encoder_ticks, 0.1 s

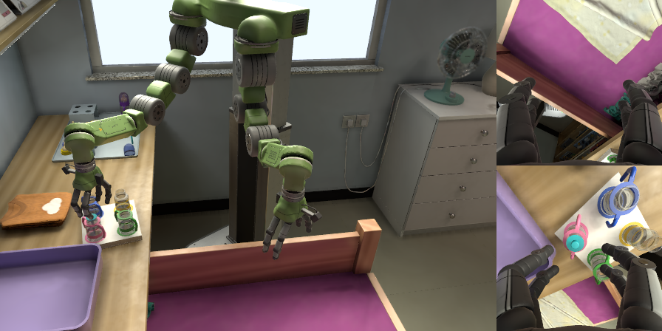R joints -25 46 10 47 133 129 -54, 616 50 148, 1 0 -100, -85 -53 -1, 71, tips 18 -46 146, 18 42 147, -18 42 146, -18 -42 146. L joints 65 -18 83 50 115 154 -123, 253 570 193, 0 0 -100, 99 13 0, 126, tips 18 74 147, 18 -74 147, -18 -74 147, -18 74 147. Torso joints 720. Base. Camera 889 1141 977, -54 -64 -54, -78 63 3
1766,2568,2166,2586,3567,3516,1435,71,18,-46,146,18,42,147,-18,42,146,-18,-42,146,2790,1844,2995,2617,3353,3801,648,126,18,74,147,18,-74,147,-18,-74,147,-18,74,147,720,0,0,2048

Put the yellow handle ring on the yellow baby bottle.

1802,2458,2277,2652,3473,3653,1293,70,18,-43,147,18,42,147,-18,42,146,-18,-42,146,2790,1842,2996,2618,3353,3801,648,126,18,74,147,18,-74,147,-18,-74,147,-18,74,147,720,0,0,2048
